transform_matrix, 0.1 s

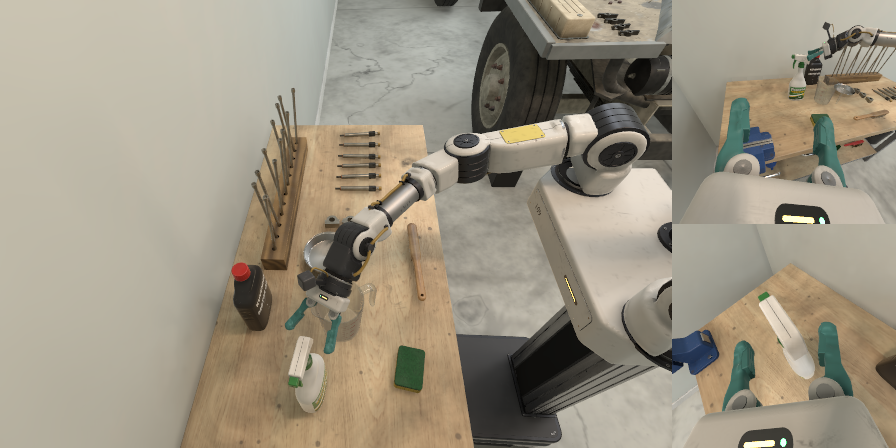R 642 184 1172, 41 76 -50, 88 -48 0, 72. L 179 467 1250, 94 -30 -14, -32 -93 -18, 72. Camera 550 422 1801, 7 -62 -78, -100 -6 -5
right matrix: 0.240 0.878 0.413 0.642 0.438 -0.478 0.761 0.184 0.866 -0.002 -0.499 1.172; gripper: 0.072
left matrix: 0.076 -0.321 0.944 0.179 -0.214 -0.930 -0.298 0.467 0.974 -0.179 -0.139 1.250; gripper: 0.072

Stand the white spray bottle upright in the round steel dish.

right matrix: 0.245 0.875 0.417 0.652 0.439 -0.484 0.757 0.201 0.865 -0.002 -0.503 1.161
left matrix: 0.074 -0.321 0.944 0.179 -0.215 -0.930 -0.299 0.468 0.974 -0.181 -0.138 1.250
